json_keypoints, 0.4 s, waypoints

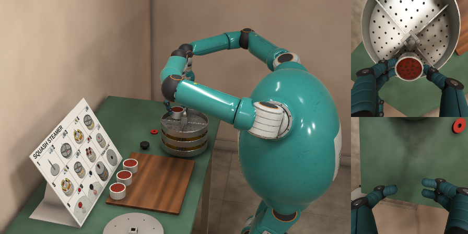R 485 -276 103, 1 1 -100, 89 45 1, 45, tips 0 -32 130, 12 31 131, -12 31 131. L 443 -77 154, 1 0 -100, 57 82 1, 51, tips 0 35 145, 12 -33 147, -12 -33 147. Base. Camera -160 1551 1097, 31 -82 -49, -93 -36 2
{"right": {"points": [484.0, -277.0, 222.9, 455.7, -290.6, 102.6, 514.1, -261.4, 103.3], "thumb": [0.0, -31.7, 129.8], "index": [11.5, 30.5, 130.7], "middle": [-11.5, 30.8, 130.5]}, "left": {"points": [442.2, -76.9, 274.2, 463.4, -47.8, 154.5, 423.4, -105.8, 154.0], "thumb": [0.0, 34.6, 145.4], "index": [11.5, -32.7, 146.5], "middle": [-11.5, -33.4, 146.6]}, "base": [0.0, 0.0, 0.000]}

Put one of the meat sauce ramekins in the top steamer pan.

{"right": {"points": [483.1, -276.7, 224.0, 455.0, -291.5, 103.6, 513.8, -261.6, 104.3], "thumb": [0.0, -32.2, 130.1], "index": [11.5, 30.1, 130.4], "middle": [-11.5, 31.2, 130.8]}, "left": {"points": [442.3, -76.8, 260.2, 459.2, -53.8, 140.4, 427.6, -99.8, 140.1], "thumb": [0.0, 21.2, 142.6], "index": [11.5, -22.7, 144.6], "middle": [-11.5, -22.4, 144.6]}, "base": [0.0, 0.2, 0.000]}
